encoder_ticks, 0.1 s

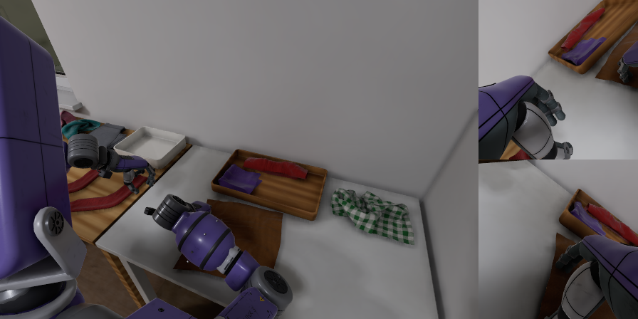R joints 81 13 -69 108 16 -100 71, 491 51 795, 0 0 -100, 100 0 0, 81, tips 15 -1 124, 23 95 125, 7 96 125, -10 41 66. L joints 106 75 -71 127 65 -65 40, 487 242 913, 0 0 -100, -97 25 0, 33, tips 15 -23 124, 23 -71 125, 6 -71 125, -10 -40 66. Torso joints 343. Base. Camera 88 -302 1468, 71 34 -61, 41 -91 -3
2973,2193,1265,3281,2230,907,2860,81,15,-1,124,23,95,125,7,96,125,-10,41,66,3254,2903,1236,3491,2790,1306,2508,33,15,-23,124,23,-71,125,6,-71,125,-10,-40,66,343,0,0,2048

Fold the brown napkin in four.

2975,2192,1269,3283,2235,902,2857,59,15,11,124,23,83,125,7,84,125,-10,41,66,3254,2904,1236,3491,2790,1306,2508,33,15,-23,124,23,-71,125,6,-71,125,-10,-40,66,343,0,0,2048
